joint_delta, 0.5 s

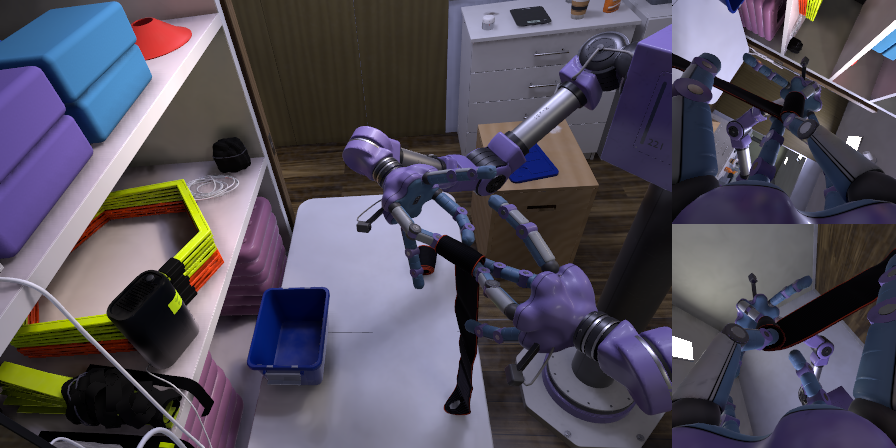R joints 51 11 77 134 -125 -118, 676 -90 535, 0 97 -22, -94 -8 -33, 29, tips 0 -25 179, 146 0 158, 0 24 179, -146 0 158. L joints 53 -1 76 120 -120 -121, 689 -10 543, 1 -98 -21, 94 -7 33, 0, tips 0 9 183, 115 0 177, 0 -10 184, -115 0 177. Camera 1078 303 1140, -30 -66 -69, -83 54 -15

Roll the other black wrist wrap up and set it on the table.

R500500500500500500498t500502500i500500500m500498500r499500500 Lt500486493i500500500m500520490r499500500
